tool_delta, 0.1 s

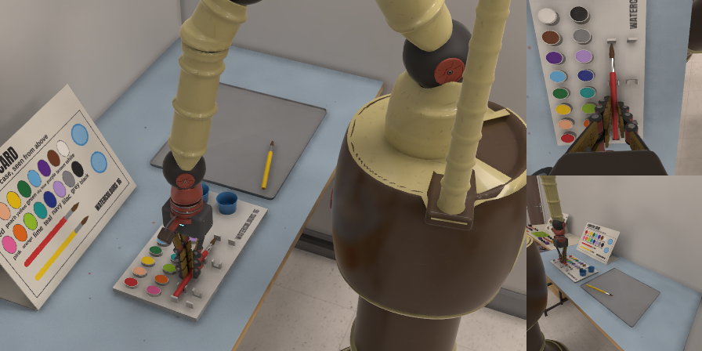R -144 1242 1149, 0 100 0, 91 0 -41, 11. Base. Camera 1284, 0 65 76, 100 -1 0

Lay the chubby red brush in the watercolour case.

R500500501500500500512 B500500500
